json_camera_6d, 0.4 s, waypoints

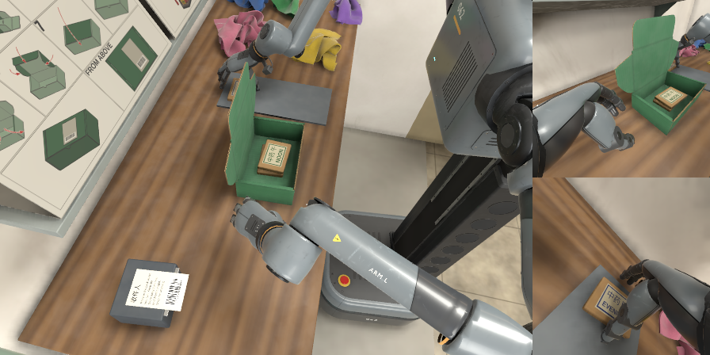R -87 -303 1133, -2 47 88, -99 -15 5, 96, tips 17 -11 122, 29 104 124, 6 105 125, -18 104 121. L -1 84 753, 22 12 97, 86 45 -25, 47, tips 17 -15 124, 26 -79 125, 6 -78 124, -15 -79 121. Base. Camera 808, 2 -56 -83
{"right": {"position": [-0.087, -0.303, 1.133], "rotation": [-0.153, 0.869, -0.470, -0.988, -0.145, 0.053], "gripper": 0.096, "thumb": [0.017, -0.011, 0.122], "index": [0.029, 0.104, 0.124], "middle": [0.006, 0.105, 0.125], "ring": [-0.018, 0.104, 0.121]}, "left": {"position": [-0.001, 0.084, 0.753], "rotation": [0.463, -0.886, 0.004, 0.858, 0.447, -0.254], "gripper": 0.047, "thumb": [0.017, -0.015, 0.124], "index": [0.026, -0.079, 0.125], "middle": [0.006, -0.078, 0.124], "ring": [-0.015, -0.079, 0.121]}, "base": [0.000, 0.000, 0.000]}

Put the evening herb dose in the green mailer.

{"right": {"position": [-0.087, -0.288, 1.154], "rotation": [-0.155, 0.869, -0.470, -0.988, -0.148, 0.051], "gripper": 0.096, "thumb": [0.017, -0.011, 0.123], "index": [0.028, 0.104, 0.124], "middle": [0.006, 0.105, 0.125], "ring": [-0.017, 0.105, 0.121]}, "left": {"position": [-0.001, 0.084, 0.753], "rotation": [0.463, -0.886, 0.004, 0.858, 0.447, -0.254], "gripper": 0.047, "thumb": [0.017, -0.014, 0.124], "index": [0.026, -0.079, 0.125], "middle": [0.006, -0.079, 0.125], "ring": [-0.016, -0.079, 0.121]}, "base": [0.000, 0.000, 0.000]}
